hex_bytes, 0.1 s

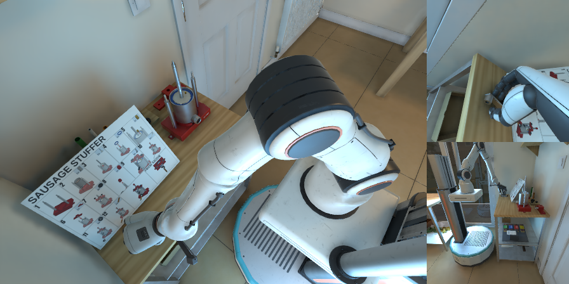R -259 828 137, -13 94 31, -92 0 -40, 32, tips 21 40 176, 33 93 178, 9 94 178, -14 57 94, -30 55 84. Base. Camera 1614, -4 86 52, 100 5 0

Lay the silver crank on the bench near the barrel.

800800800800800800C727FF81A8007FF7E47FF8007D9801800800800800800800800800800
